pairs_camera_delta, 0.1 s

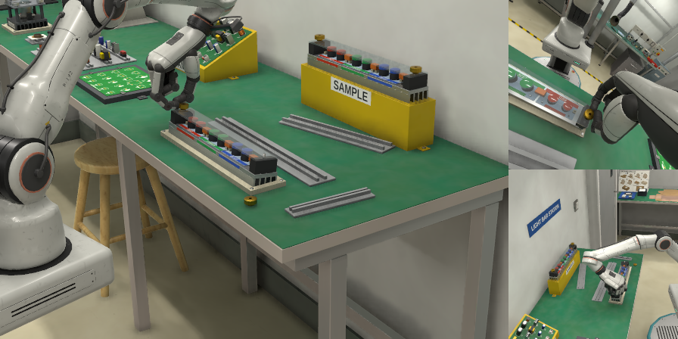R -184 -138 1926, 1 93 36, -87 18 -46, 0, tips 15 60 150, 29 71 153, 9 64 89, -14 61 80, -31 59 73. Base. Camera 688, -3 -92 -39

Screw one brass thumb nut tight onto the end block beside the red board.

position x=+7 y=+4 z=-3 rotation rx=+1.4 ry=+8.6 rz=+4.7 thumb thumb_x=+9 thumb_y=+6 thumb_z=-2 index index_x=-1 index_y=-6 index_z=-3 middle middle_x=+0 middle_y=+0 middle_z=+2 ring ring_x=+0 ring_y=+0 ring_z=+0 little little_x=+1 little_y=+0 little_z=+1 | base forward=+0 left=+0 turn_left=+0.0
